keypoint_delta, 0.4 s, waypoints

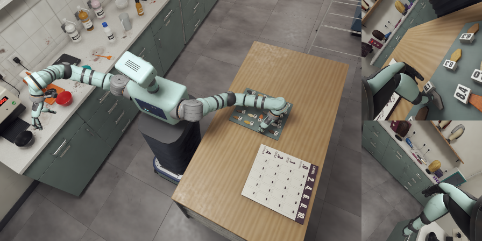R -765 874 553, 0 100 0, -48 0 -88, 81, tips 13 -10 103, 18 89 104, 3 90 105. L 362 1296 655, 4 100 4, 71 -6 71, 24, tips 12 -14 104, 13 -65 105, 5 -37 63. Base. Camera 2213, -10 86 50, 99 12 0

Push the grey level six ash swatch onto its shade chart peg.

R500500500500500500500500500 L500511499498500498504500504t500500500i500500500m501500500 B500500500
